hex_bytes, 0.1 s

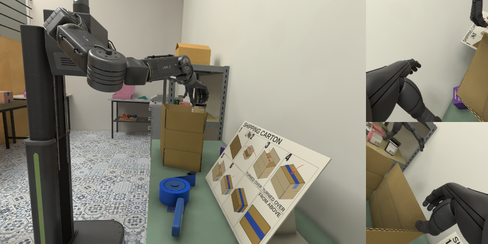R 67 81 875, 18 96 20, 66 -27 71, 30, tips 13 18 104, 18 61 105, 3 60 105, -10 61 102, -23 62 92. L 73 64 1140, 38 91 -18, -83 42 38, 81, tips 13 31 89, 18 -110 90, 3 -110 91, -10 -111 88, -26 -105 71. Base. Camera 1165, 1 20 98, 100 -6 0

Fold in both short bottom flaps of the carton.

8487138207B9824762A1880080080080080080080080080080080080080080080084086884983A810808000800800800800800800800800800800800800800800800800800800
